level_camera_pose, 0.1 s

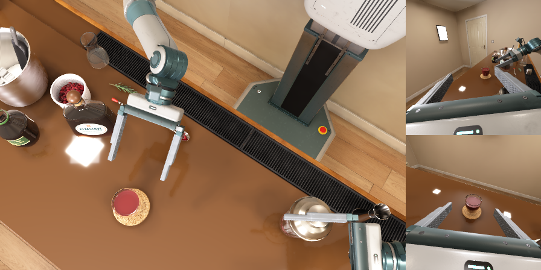R -151 832 206, -31 50 -81, -94 0 35, 128. L 181 723 0, -99 13 6, 5 -5 100, 128. Camera 961, 1 95 32, 100 -1 0
R462708301469550419406500535128 L545681250401513506505495600128

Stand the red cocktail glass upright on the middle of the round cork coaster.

R463707302469550419406500535128
